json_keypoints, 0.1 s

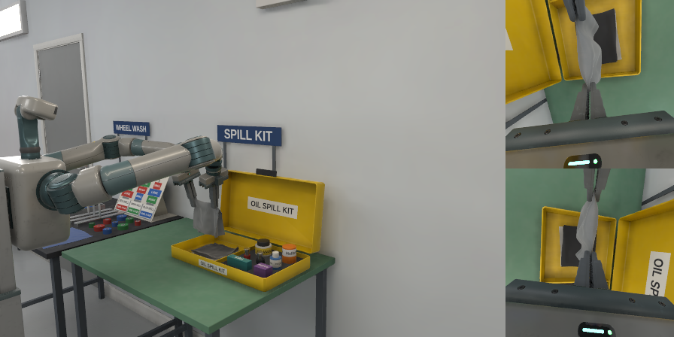R 727 -213 241, 23 25 -94, 97 -6 22, 3. L 728 -73 224, 23 -8 -97, -97 -2 -23, 4. Base. Camera -503 -1559 697, 73 66 -16, 67 -74 -1
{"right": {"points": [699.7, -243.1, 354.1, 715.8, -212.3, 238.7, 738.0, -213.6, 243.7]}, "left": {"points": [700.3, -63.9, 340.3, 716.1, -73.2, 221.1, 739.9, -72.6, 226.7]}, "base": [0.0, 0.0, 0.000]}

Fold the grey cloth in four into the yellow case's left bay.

{"right": {"points": [735.7, -277.3, 344.8, 758.5, -247.2, 230.4, 777.8, -248.8, 235.6]}, "left": {"points": [735.9, -97.5, 330.9, 760.0, -106.8, 213.3, 779.2, -106.4, 218.9]}}
